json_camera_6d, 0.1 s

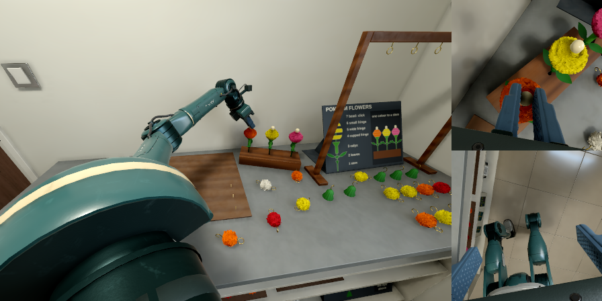R 380 107 61, 0 84 54, 58 44 -69, 110. L 111 -115 754, 53 54 65, 45 48 -76, 15. Base. Head 55 32. Camera 497, 0 -85 -53
{"right": {"position": [0.380, 0.107, 0.061], "rotation": [0.816, -0.309, 0.488, 0.578, 0.437, -0.689], "gripper": 0.110}, "left": {"position": [0.111, -0.115, 0.754], "rotation": [0.717, -0.696, -0.015, 0.448, 0.478, -0.756], "gripper": 0.015}, "base": [0.000, 0.000, 0.000], "head": [0.955, 0.565]}

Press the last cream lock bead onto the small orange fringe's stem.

{"right": {"position": [0.381, 0.106, 0.062], "rotation": [0.816, -0.308, 0.489, 0.578, 0.436, -0.690], "gripper": 0.110}, "left": {"position": [0.111, -0.115, 0.755], "rotation": [0.725, -0.689, 0.000, 0.448, 0.471, -0.760], "gripper": 0.030}, "base": [0.000, 0.000, 0.000], "head": [0.954, 0.565]}
